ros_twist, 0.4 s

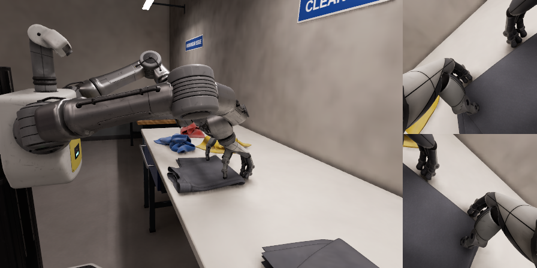R 684 -137 849, -9 -1 -100, 99 8 -9, 65, tips 12 10 134, 25 91 135, 7 91 135, -12 92 132. L 688 44 849, -9 1 -100, -99 8 9, 65, tips 12 -11 134, 25 -92 135, 7 -91 135, -11 -92 131. Base. Camera 260 -918 1227, 33 91 -24, 94 -33 3

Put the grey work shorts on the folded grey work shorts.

right_twist: {linear: {x: 0.001, y: -0.001, z: -0.018}, angular: {x: 0.00, y: 0.00, z: 0.00}}
right_gripper: {position: 0.065}
right_thumb: {thumb_x: 0.000, thumb_y: 0.000, thumb_z: 0.000}
right_index: {index_x: 0.000, index_y: 0.000, index_z: 0.000}
right_middle: {middle_x: 0.000, middle_y: 0.000, middle_z: 0.000}
right_ring: {ring_x: 0.000, ring_y: 0.000, ring_z: 0.000}
left_twist: {linear: {x: -0.002, y: -0.003, z: -0.019}, angular: {x: 0.00, y: 0.00, z: 0.00}}
left_gripper: {position: 0.065}
left_thumb: {thumb_x: 0.000, thumb_y: 0.000, thumb_z: 0.000}
left_index: {index_x: 0.000, index_y: 0.000, index_z: 0.000}
left_middle: {middle_x: 0.000, middle_y: 0.000, middle_z: 0.000}
left_ring: {ring_x: 0.000, ring_y: 0.000, ring_z: 0.000}
cmd_vel: {linear: {x: 0.000, y: 0.000}, angular: {z: 0.000}}
